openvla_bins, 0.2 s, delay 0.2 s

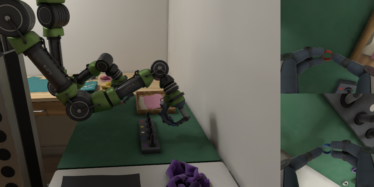R 139 131 992, 3 94 33, -80 -18 57, 17, tips 0 -19 129, 12 15 131, -12 15 130. L -101 53 1250, 2 94 33, 98 -8 18, 17, tips 0 19 129, 12 -15 130, -12 -15 130. Base. Camera 509, -2 -94 -33

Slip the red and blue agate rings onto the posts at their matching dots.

126 122 125 128 126 127 4 128 128 128 128 128 128 128 128 128 133 125 120 128 128 128 4 128 128 128 128 128 128 128 128 128 128 128 128
